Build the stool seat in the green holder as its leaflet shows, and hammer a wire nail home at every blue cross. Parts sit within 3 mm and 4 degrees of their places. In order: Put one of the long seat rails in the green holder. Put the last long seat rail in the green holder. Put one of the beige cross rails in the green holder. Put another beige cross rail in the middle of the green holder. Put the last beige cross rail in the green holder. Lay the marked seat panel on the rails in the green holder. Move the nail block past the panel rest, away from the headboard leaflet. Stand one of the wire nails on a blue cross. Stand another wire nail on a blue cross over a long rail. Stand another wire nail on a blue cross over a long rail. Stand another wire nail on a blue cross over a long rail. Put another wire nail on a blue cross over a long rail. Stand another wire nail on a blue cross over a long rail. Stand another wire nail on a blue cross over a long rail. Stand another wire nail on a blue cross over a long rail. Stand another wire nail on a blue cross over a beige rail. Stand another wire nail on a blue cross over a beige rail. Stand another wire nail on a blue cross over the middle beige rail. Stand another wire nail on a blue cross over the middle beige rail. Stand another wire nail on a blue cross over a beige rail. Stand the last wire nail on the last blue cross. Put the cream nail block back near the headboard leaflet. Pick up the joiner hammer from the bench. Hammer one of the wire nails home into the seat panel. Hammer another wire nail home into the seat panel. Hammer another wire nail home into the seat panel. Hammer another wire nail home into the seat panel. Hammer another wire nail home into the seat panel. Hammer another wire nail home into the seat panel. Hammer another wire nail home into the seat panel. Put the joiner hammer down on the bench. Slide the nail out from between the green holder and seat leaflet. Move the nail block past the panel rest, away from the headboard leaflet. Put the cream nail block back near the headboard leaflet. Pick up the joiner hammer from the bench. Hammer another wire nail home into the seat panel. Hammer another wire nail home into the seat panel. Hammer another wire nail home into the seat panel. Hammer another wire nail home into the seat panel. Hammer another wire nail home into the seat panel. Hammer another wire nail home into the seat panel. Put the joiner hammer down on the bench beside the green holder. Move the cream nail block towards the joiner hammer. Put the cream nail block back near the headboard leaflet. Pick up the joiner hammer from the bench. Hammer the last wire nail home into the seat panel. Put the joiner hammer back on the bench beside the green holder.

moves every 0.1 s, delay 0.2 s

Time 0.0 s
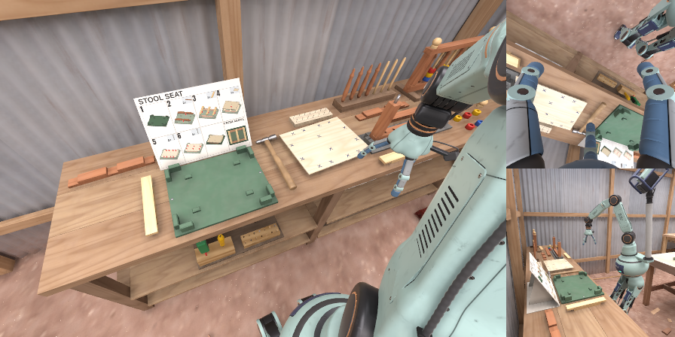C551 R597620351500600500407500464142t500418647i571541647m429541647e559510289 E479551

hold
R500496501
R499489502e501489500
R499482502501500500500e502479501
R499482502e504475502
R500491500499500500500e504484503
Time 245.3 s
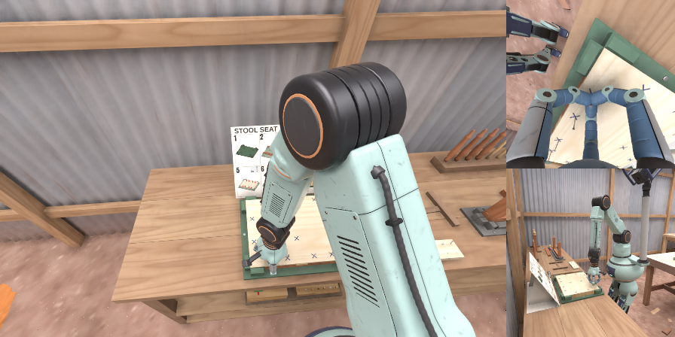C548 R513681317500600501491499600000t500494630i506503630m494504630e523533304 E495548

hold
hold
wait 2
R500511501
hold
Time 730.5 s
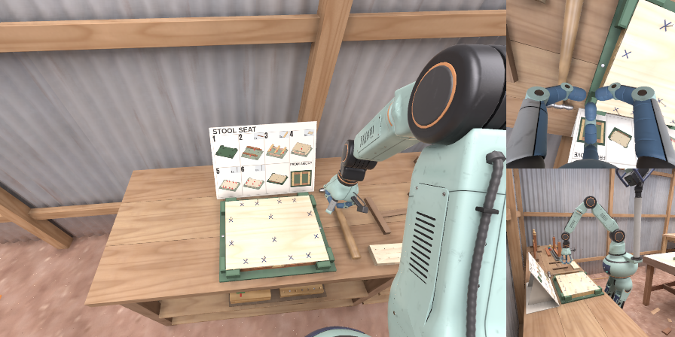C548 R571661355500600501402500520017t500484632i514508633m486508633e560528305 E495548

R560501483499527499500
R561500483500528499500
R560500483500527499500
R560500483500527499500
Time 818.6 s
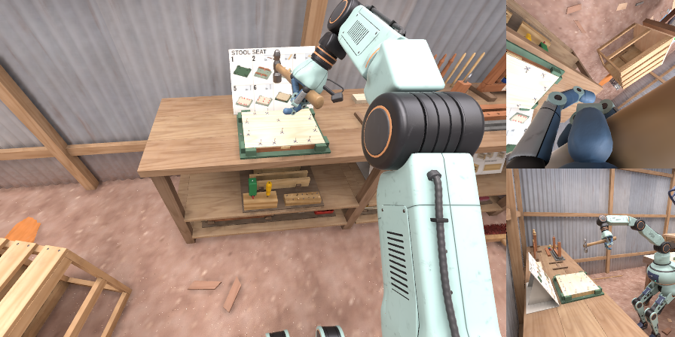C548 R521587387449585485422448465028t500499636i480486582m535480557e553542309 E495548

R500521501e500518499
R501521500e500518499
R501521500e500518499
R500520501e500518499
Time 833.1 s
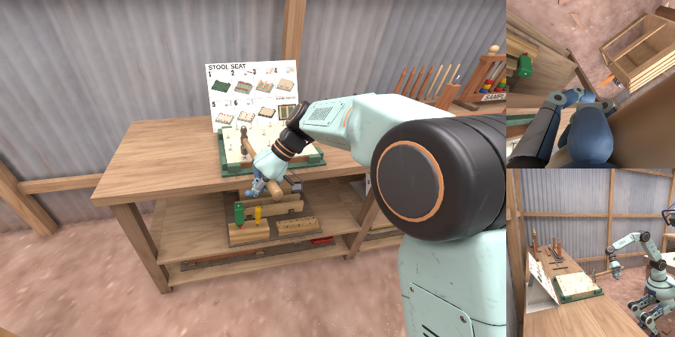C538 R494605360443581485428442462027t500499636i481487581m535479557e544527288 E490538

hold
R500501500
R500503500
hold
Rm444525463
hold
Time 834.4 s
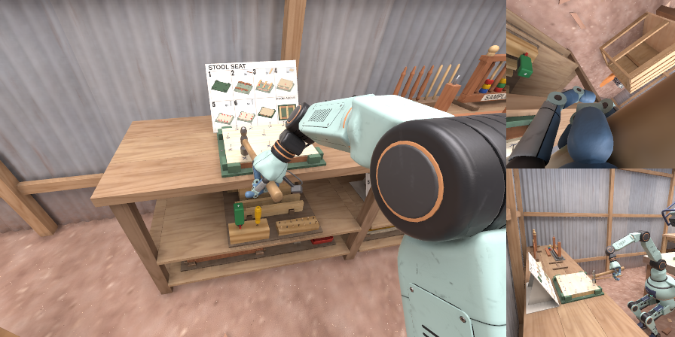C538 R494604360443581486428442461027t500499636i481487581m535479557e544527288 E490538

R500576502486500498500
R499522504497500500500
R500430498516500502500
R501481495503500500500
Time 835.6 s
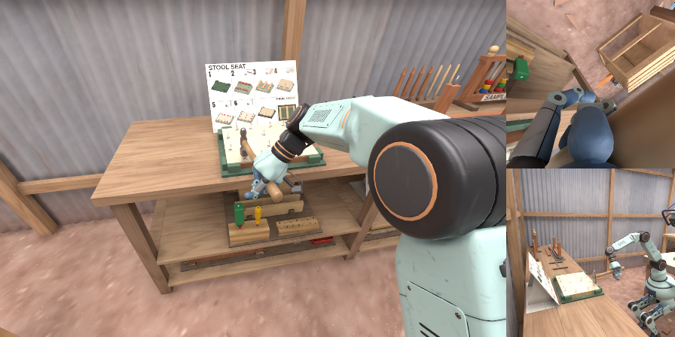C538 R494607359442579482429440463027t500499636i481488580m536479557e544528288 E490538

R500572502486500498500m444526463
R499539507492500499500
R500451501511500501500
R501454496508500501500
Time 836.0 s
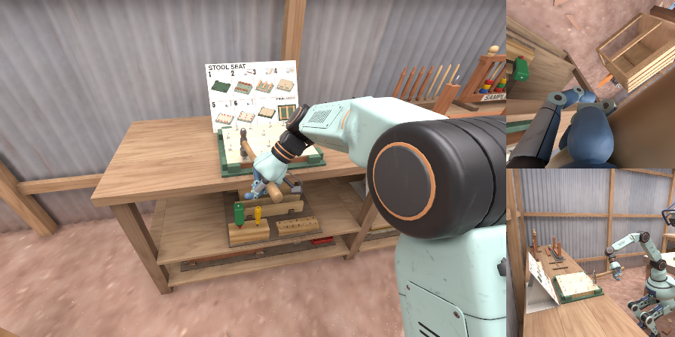C538 R494608359442579482429440464027t500499636i481488579m536479557e544528288 E490538

R500500501500500500500i531524441
R500524504495500499500
R500520501496500499500
R501512499
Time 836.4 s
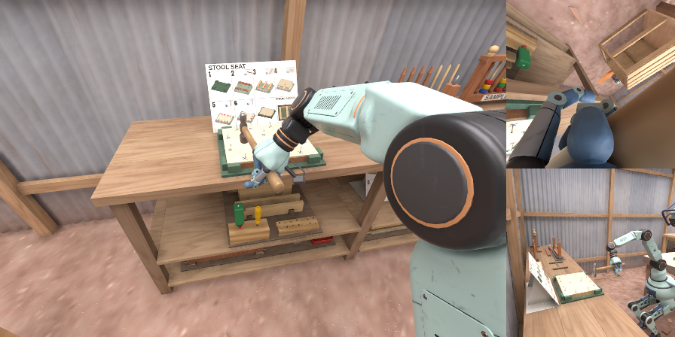C538 R494598360441580486429441461027t500499636i482488580m536479556e545524284 E490538

R500509500
R500506500
R500504500502500500500
hold
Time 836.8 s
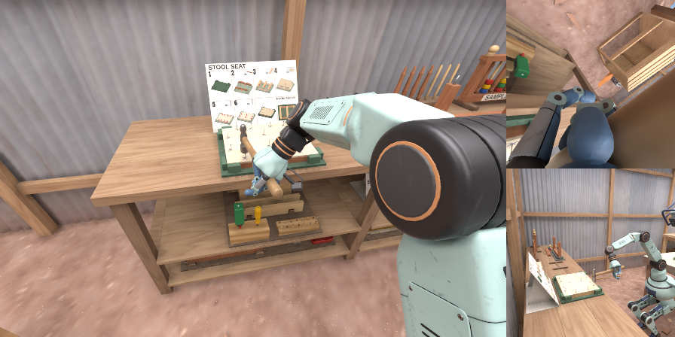C538 R494604360442580483429440463027t500499636i482488580m536479556e544528289 E490538

hold
R501498500
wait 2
R500499500503499500500i531525441
hold
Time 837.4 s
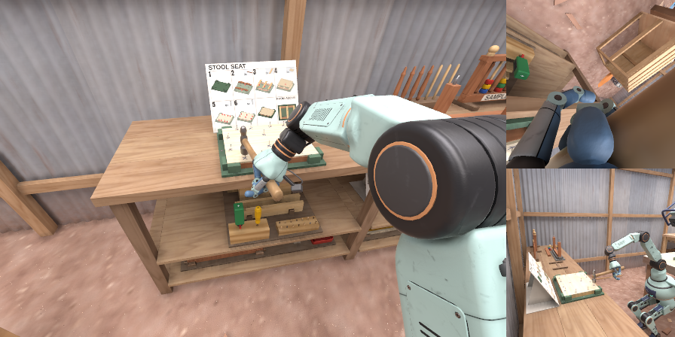C538 R494605360442580482429440464027t500499636i482488580m536479556e544528289 E490538

hold
R500501500
R500503500
hold
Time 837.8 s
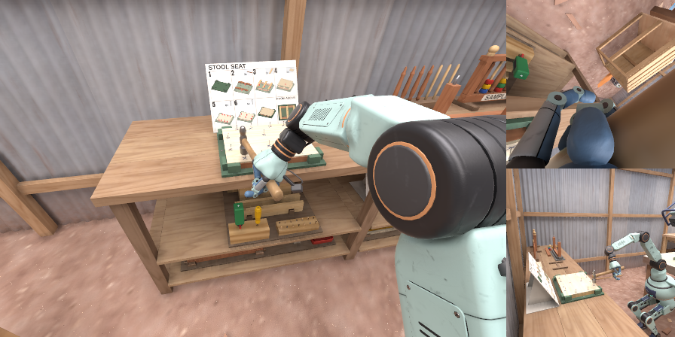C538 R494605360442580482429440463027t500499636i482488580m536479556e544528289 E490538

hold
hold
R501499501
hold
hold
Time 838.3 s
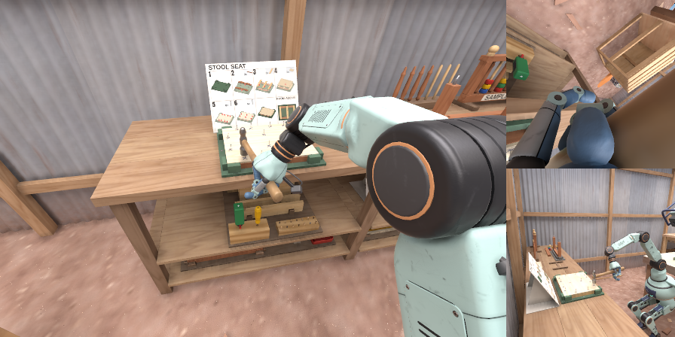C538 R494606360442580482429440463027t500499636i482488580m536479556e544528289 E490538

hold
R500501500
R500503500i531525441
hold
hold
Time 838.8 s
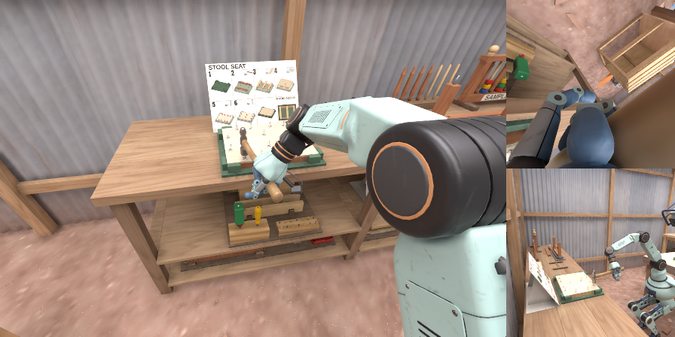C538 R494607360442580483429440463027t500499636i482488580m536479556e544528290 E490538

hold
hold
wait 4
R499452497508500503500
R499424494512500505500
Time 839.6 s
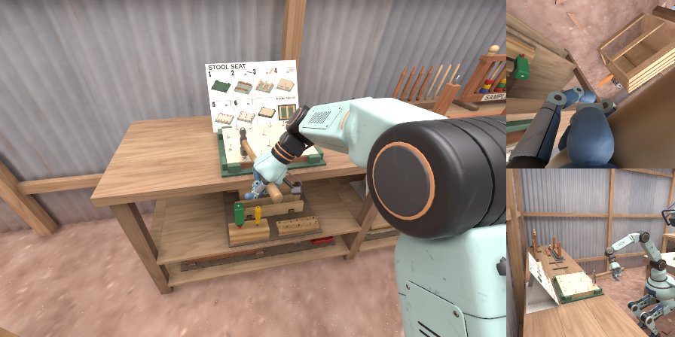C538 R494607360442580483429441462027t500499636i482488580m536479556e544528289 E490538

R500498495499501503500
R500582501483501499500
R499523504496500500500
R500426498516500502500
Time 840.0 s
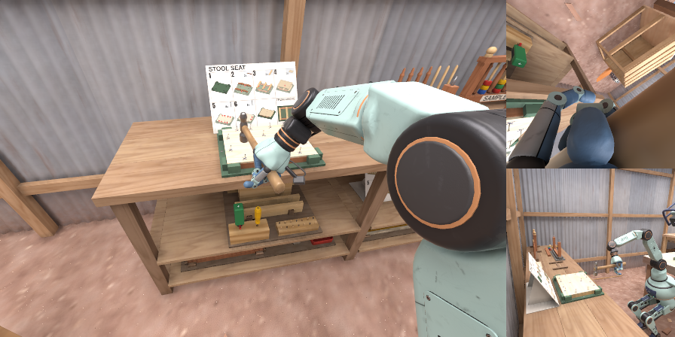C537 R493602359439578483431438464027t500499636i482488580m536479556e545524285 E490538

R500481495502500500500
R501572501485500498500
R499523505495500500500
R500425499516500502500m443526463
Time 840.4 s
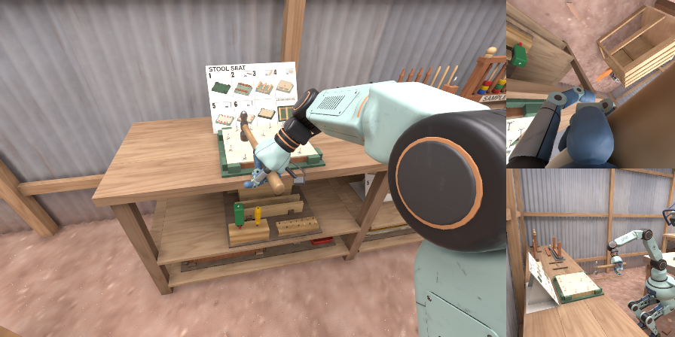C537 R493602359439578484431438463027t500499636i482488579m536479556e545524285 E490538

R500479495502500500500
R501573501484500497500i531524442
R499522505495499499500
R500426498516499502500
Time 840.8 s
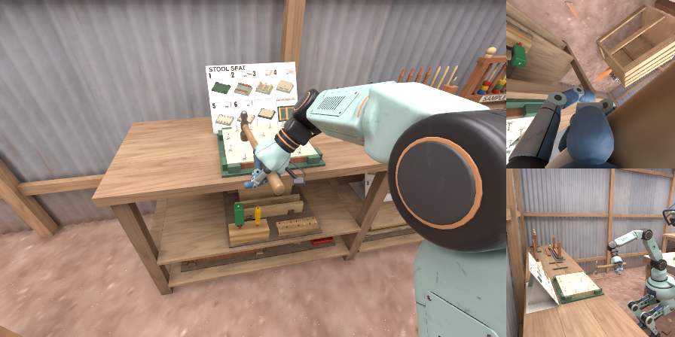C537 R493602359439578484431438463027t500499636i482488579m536479556e545524285 E490538

R500481495502500500500
R501571502485500498500
R499523505495500500500
R500425498516500502500
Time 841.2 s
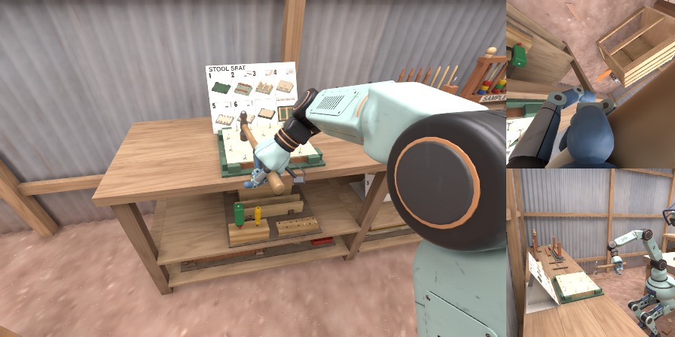C537 R493602359439578483431438463027t500499636i483488579m536479557e545524285 E490538

R500480495502500500500
R501572502485500498500
R499523505495500500500
R500424498516500502500
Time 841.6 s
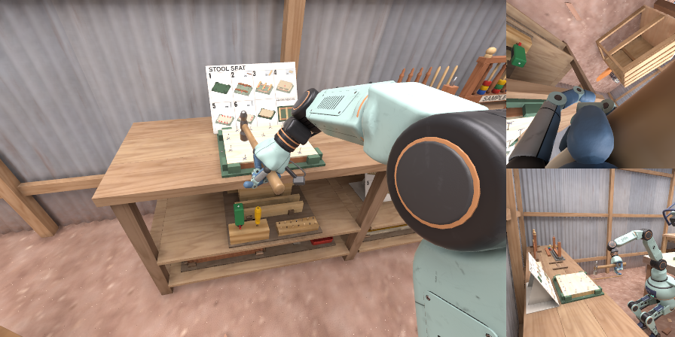C537 R493602359439578483431438463027t500499636i483489579m537479557e545524285 E490538

R501480495502500500500i530524442
R501574502484500497500
R499524505495500499500
R500425498516500502500
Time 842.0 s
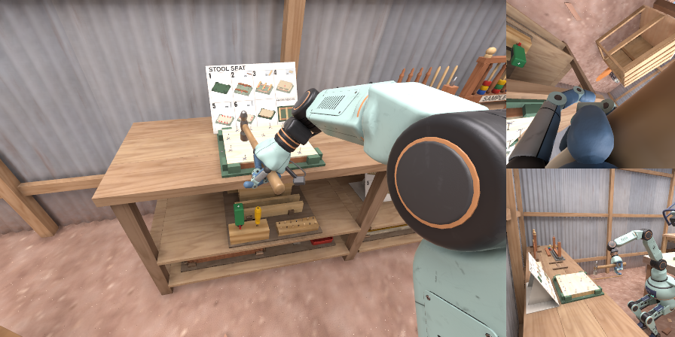C537 R493601359439577483431438463027t500499636i483489579m537479557e545524285 E490538

R501480495502500500500i529524439
R501572502485500498500i532525442
R499522505495500500500
R500425498516500502500
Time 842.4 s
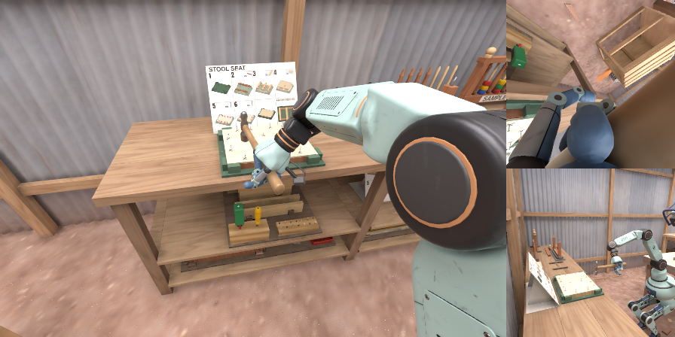C537 R494602359439578483431438464027t500499636i483489579m537479557e545524286 E490538

R500480495503500500500
R501573501485500498500i531525441
R499523505495500500500
R500424499516500502500
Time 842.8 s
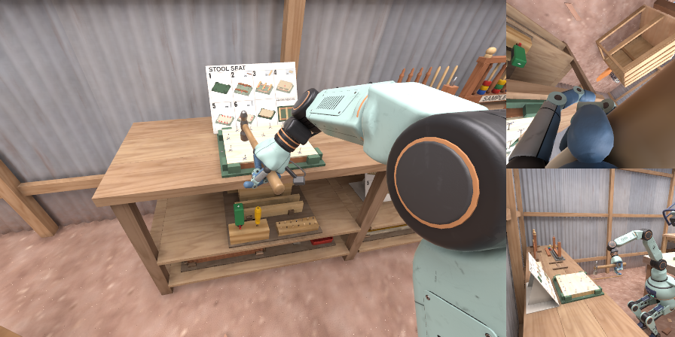C537 R493602359439578483431438463027t500499636i483489579m537479557e545524285 E490538

R500479495503500500500
R501572501485500497500
R499523505495499499500
R500424499516499502500
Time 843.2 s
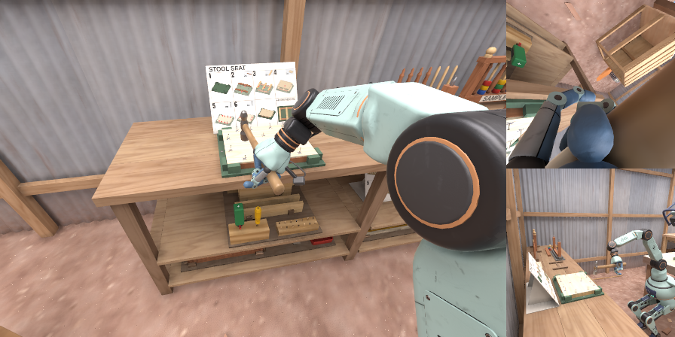C537 R493602359439578484431438463027t500499636i483489579m537479558e545524285 E490538

R500479495503500500500
R501574501485500498500
R499523505495500500500
R500425499516500502500i531526441
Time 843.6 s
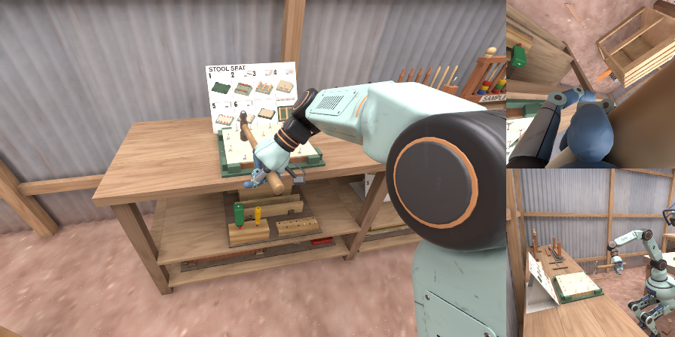C537 R493602359439578483431438463027t500499636i483489579m537478558e545524286 E490538

R501479495503500500500
R501572501485500498500
R499521505495500500500
R500426498516500502500
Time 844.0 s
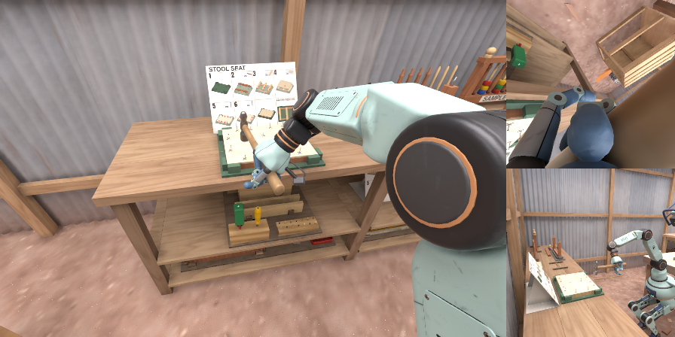C537 R493602359439578483431438463027t500499636i483489579m537478558e545524286 E490538

R500479495503500500500
R501573501485500497500
R499523505495500500500
R500424498516500502500
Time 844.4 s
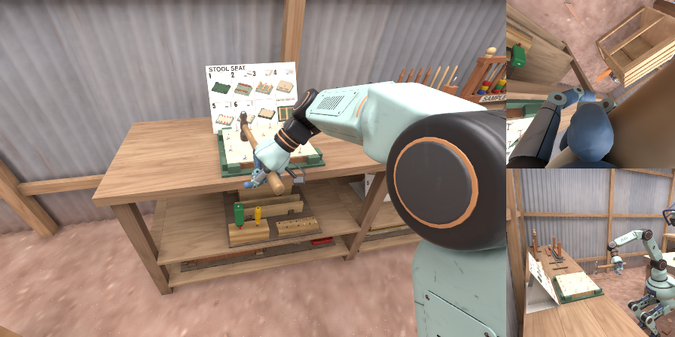C537 R493602359439578483431438463027t500499636i483489579m538478558e545524286 E490538

R501479495502500500500
R501575502484500498500
R499539507492500499500
R500447502512500501500i530525442
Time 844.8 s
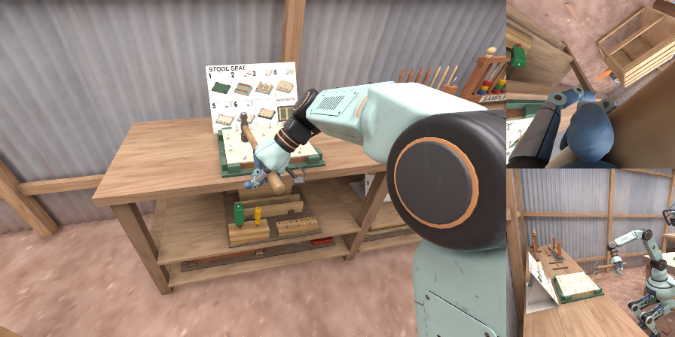C537 R493602359439577483431438464027t500499636i484489579m538478558e545524285 E490538

R500450497
R500499501499500500500
R499524504495500500500
R500521501496500499500
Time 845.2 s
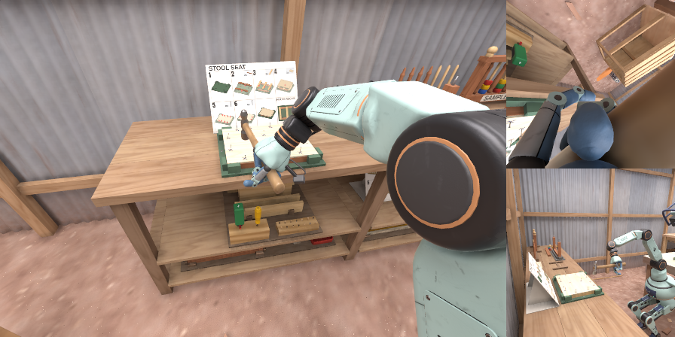C538 R493595359439578487431439461027t500499636i484489579m538478558e545524285 E490538

R501513499i531525441m442528462
R501509500500500500500
R501506500
R500504500
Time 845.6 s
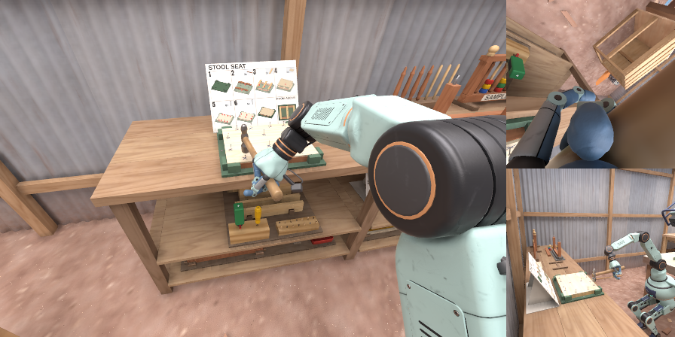C538 R493604359439577481431437466027t500499636i484489579m538478558e544528289 E490538

R500501500
hold
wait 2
R500499500i531524441
hold
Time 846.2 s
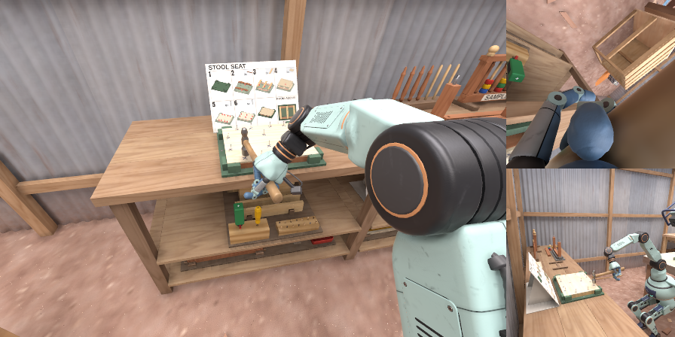C538 R493606359439577480431436467027t500499636i484489579m538478558e544529291 E490538

hold
hold
R501501500
R501503500
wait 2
R500499500
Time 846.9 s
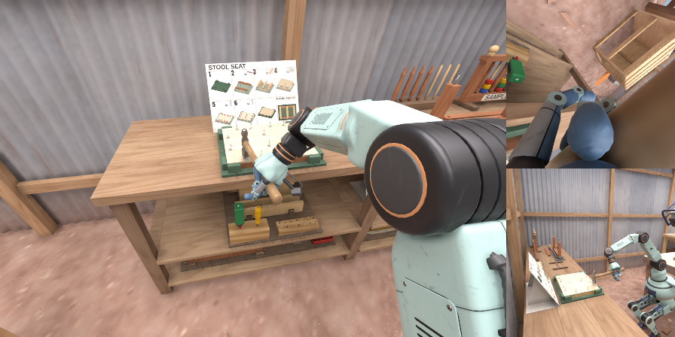C538 R493607359439577480431436466027t500499636i484489579m538478558e544530291 E490538

hold
hold
Rm442528461
hold
hold
R500501500
R500503500
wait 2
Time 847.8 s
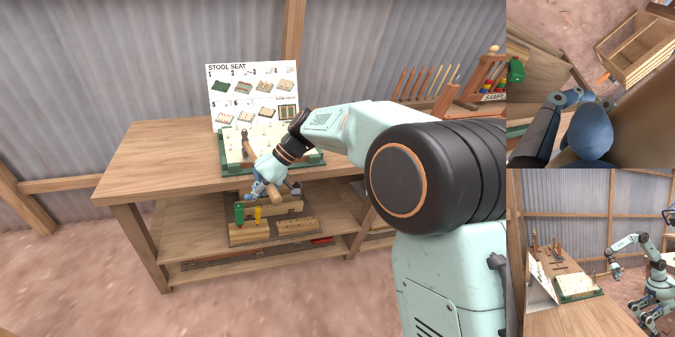C538 R493608359439577480431436466027t500499636i484489579m538478558e544529291 E490538

hold
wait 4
R500452497508498502500
R499422494512497505500
R500497495498499502500m442529461
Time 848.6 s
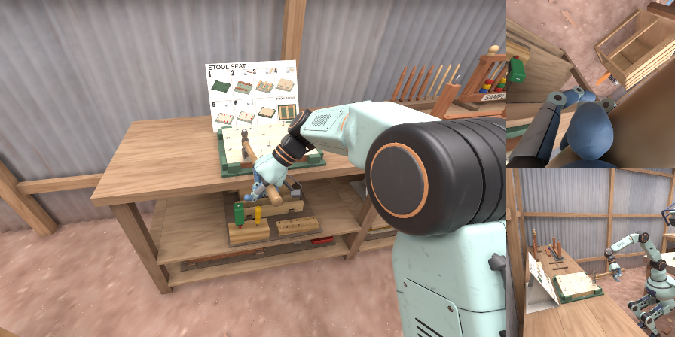C538 R493607359439577481431436465027t500499636i484489579m538478558e544529290 E490538

R501581501483500499500
R500523504496500500500
R500427498516500502500
R500482495502500500500
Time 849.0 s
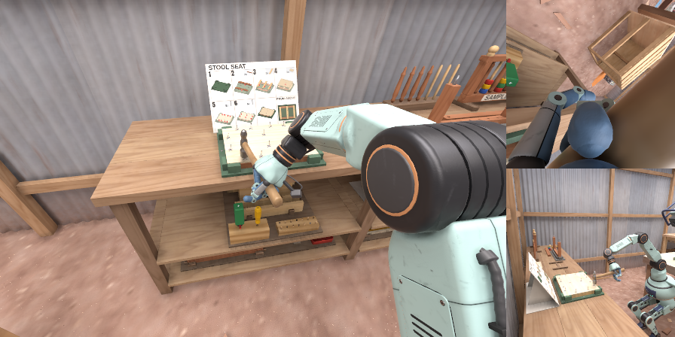C538 R493608358437574476433433468027t500499636i484489578m538478559e544531292 E490538

R501573501485500498500i532523441
R499522505495500500500
R500425499515500502500
R501480495501500499500m442528462
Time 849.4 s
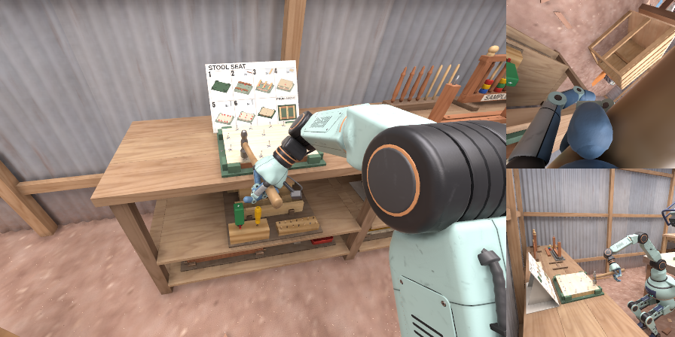C538 R493610358437574477434433466027t500499636i483489578m538478559e544531291 E490538

R501572501485500497500
R499522505495500500500
R500426499515500502500i532523442
R500482495501500500500
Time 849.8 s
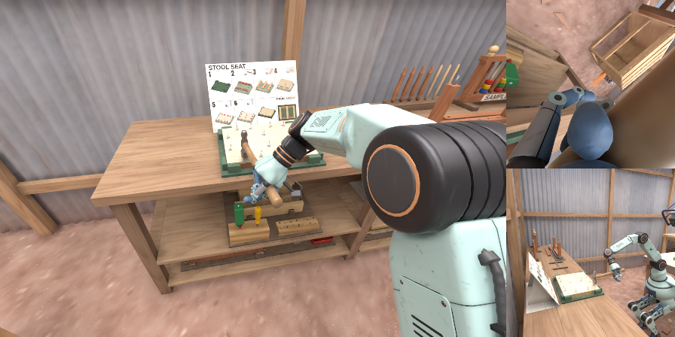C538 R493609358437574477434433466027t500499636i483490578m538478559e544530291 E490538

R501572501485500498500
R500522505495499500500
R500425499515500502500
R500482495501500500500i531524441
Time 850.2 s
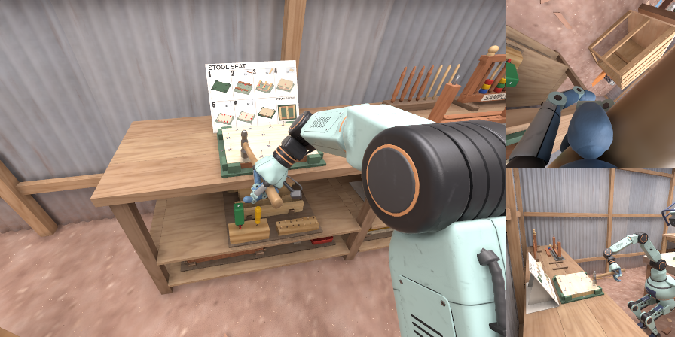C538 R493609358437574477434433467027t500499636i484490578m538478559e544531291 E490538

R501575501484500497500
R499539507492500499500
R500447501511500501500
R499452497
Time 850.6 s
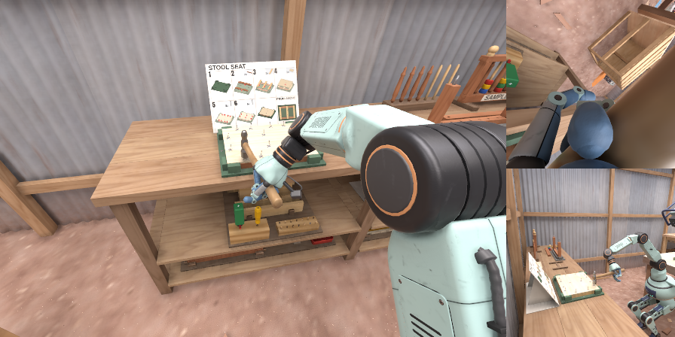C538 R493610358437574477434433467027t500499636i484490578m538478560e544531292 E490538

R500498502499500500500
R500523504495500500500
R501520500497499500500
R501512499499500499500
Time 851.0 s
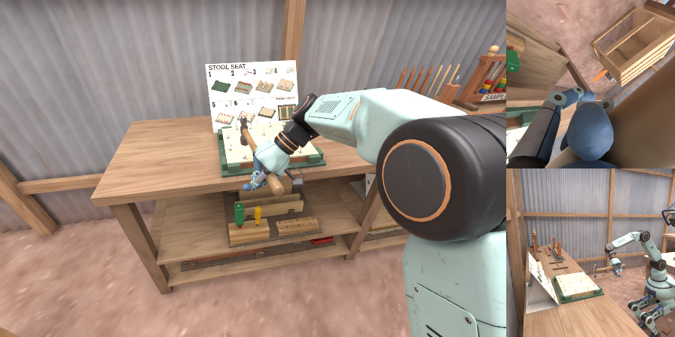C538 R493599359436575480434434464027t500499636i484489579m538478558e545527287 E490538

R501508500500500499500
R500505500i530525442
R500504500502500500500
hold
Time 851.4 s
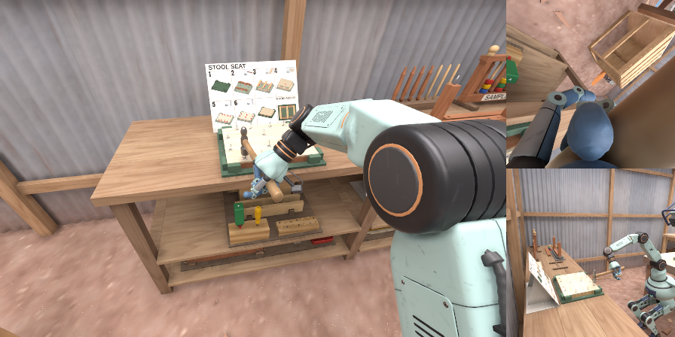C538 R493605358437574476434433467027t500499636i484489579m538478558e544530292 E490538

hold
R501499500
hold
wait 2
R500501500
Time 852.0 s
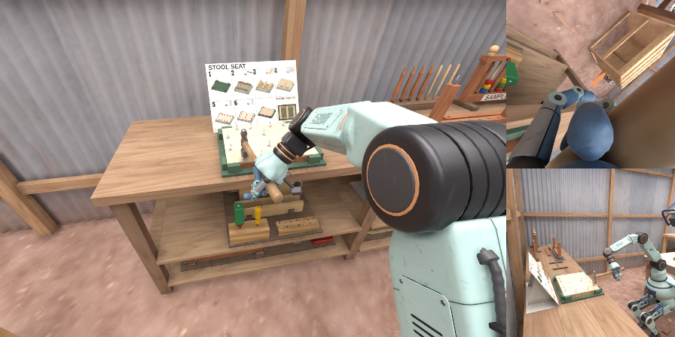C538 R493606358437574475434433468027t500499636i484489579m538478558e544531292 E490538

R500503500
R500502501503500500500
hold
Rm441527462
hold
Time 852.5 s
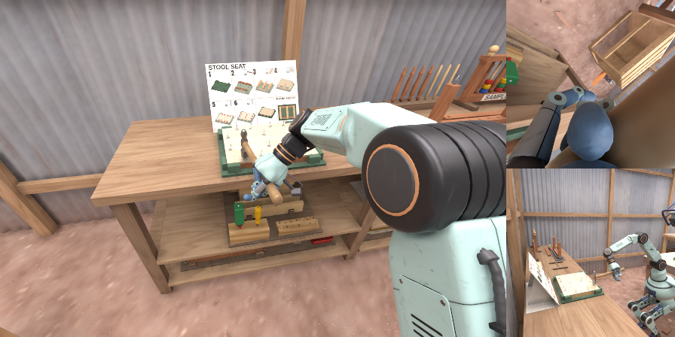C538 R493607359437574476434433467027t500499636i484489579m538478558e544531292 E490538

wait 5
R500500499
hold
hold
hold
R500454497509499502500
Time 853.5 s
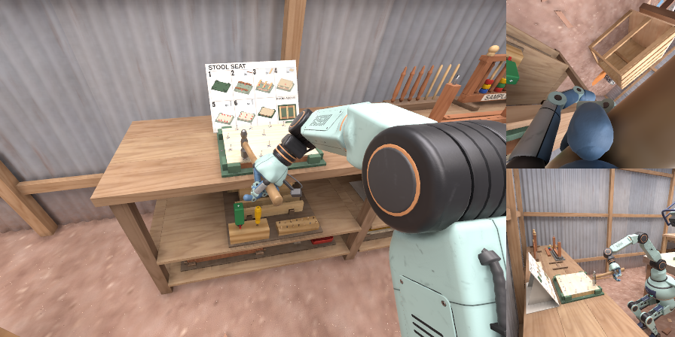C538 R493607358437574477434433467027t500499636i484489579m538478558e544531292 E490538

R499427494513499504500
R500500495500500502500
R501584501484500499500
R500524505496500500500
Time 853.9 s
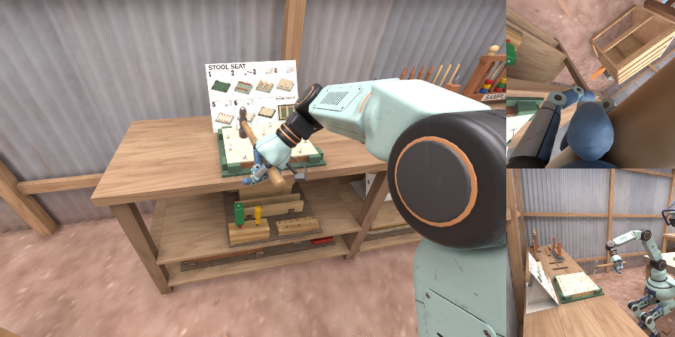C538 R492590358435574483436434460027t500499636i484489578m538478558e545524285 E490538

R500428499516500501500
R500482496500500499500
R501572501483500498500
R499523504494500500500
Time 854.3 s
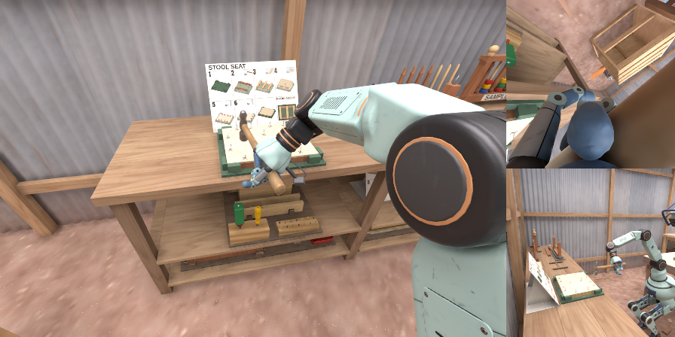C538 R492591358434574484436435459027t500499636i484489578m539478558e545525286 E490538

R500427498515500502500
R500482496501499500500
R501571502484500497500
R499522504494500499500m441528461
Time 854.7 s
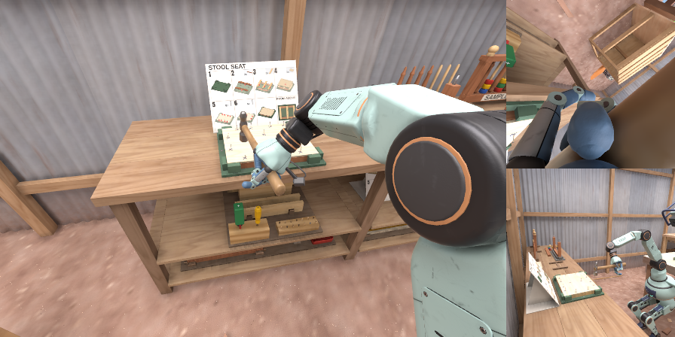C538 R492591358434573484437434459027t500499636i484489578m539478559e545525286 E490538

R500426498515500502500
R500481495501500500500
R501572501484500498500i530525442
R499522505494499500500
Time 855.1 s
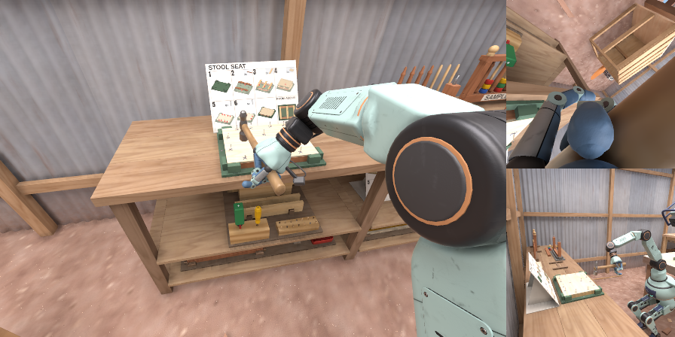C538 R492591358434574484436435459027t500499636i484489578m539478559e545525286 E490538

R500426499515500502500
R500481495501500500500
R502573500484500498500
R500523505494500500500
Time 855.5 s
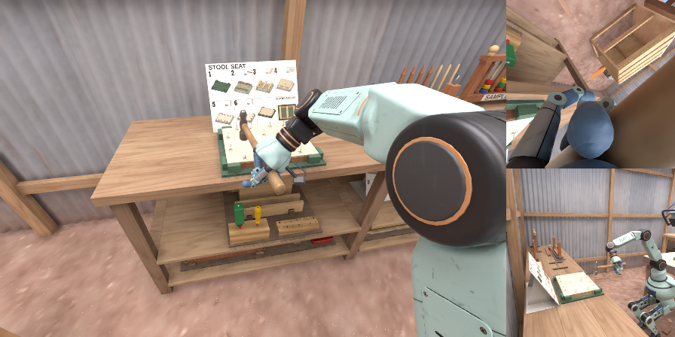C538 R492591358434574484436434459027t500499636i484489578m539478559e545525286 E490538

R500427499515500502500
R500481495501499499500
R501572501484500497500
R499521505495500500500i530524442
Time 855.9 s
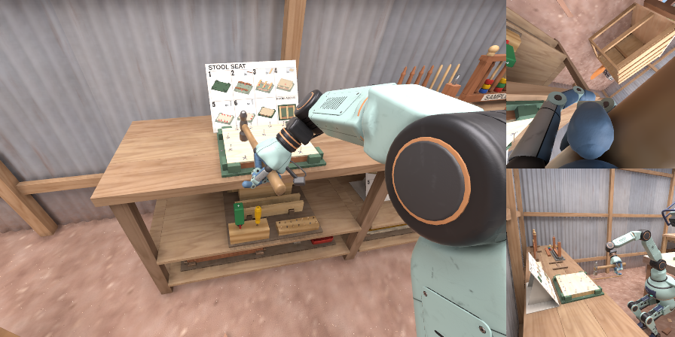C538 R492591358434573484437434460027t500499636i484489578m539478559e545525286 E490538

R500425498516500502500
R500482495501500500500
R501572501484500498500
R499522505494500500500
